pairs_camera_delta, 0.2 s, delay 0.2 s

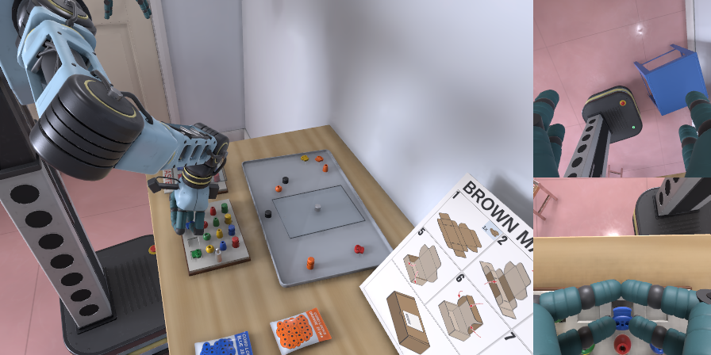R -188 109 837, -33 78 53, -30 -62 72, 0, tips 19 -7 108, 19 6 107, -19 13 110, -19 -13 109. L -468 -556 1277, -1 76 65, 100 -4 6, 112, tips 19 66 131, 19 -66 131, -19 -66 131, -19 66 131. Base. Camera 660, 1 -76 -65

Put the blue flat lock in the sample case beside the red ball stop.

R: position x=-1 y=+4 z=+3 rotation rx=+0.0 ry=+0.3 rz=+0.3 thumb thumb_x=+0 thumb_y=+4 thumb_z=-2 index index_x=+0 index_y=-5 index_z=-4 middle middle_x=+0 middle_y=-9 middle_z=-6 ring ring_x=+0 ring_y=+9 ring_z=-6 | base forward=+0 left=+0 turn_left=+0.0
